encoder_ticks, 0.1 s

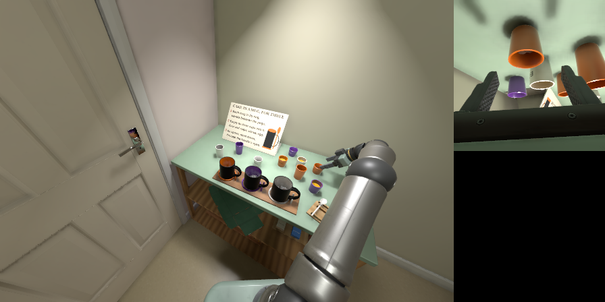R joints 44 59 -6 52 44 75 -104, 612 -419 92, 45 40 -80, -67 75 0, 80. Torso joints 424. Camera 18 147 668, 78 -2 -63, -3 -100 0
2553,2714,1976,2641,2552,2898,868,80,424

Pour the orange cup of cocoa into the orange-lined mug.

2572,2725,1992,2649,2576,2886,854,80,425
